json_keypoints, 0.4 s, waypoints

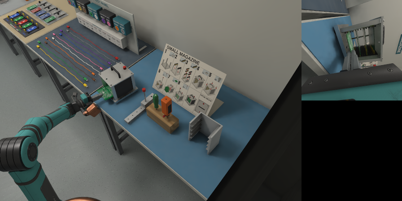R 709 334 51, 96 -25 -12, 12 -3 99, 1. Base. Camera 174 -600 1142, 47 45 -76, 61 -78 -8
{"arm": {"points": [593.5, 363.6, 65.7, 707.7, 334.3, 40.8, 710.1, 333.7, 61.3]}, "base": [0.0, 0.0, 0.000]}

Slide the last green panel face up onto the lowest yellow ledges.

{"arm": {"points": [655.6, 347.4, 66.0, 766.2, 318.9, 24.6, 773.2, 317.3, 62.1]}, "base": [0.2, 0.1, 0.000]}
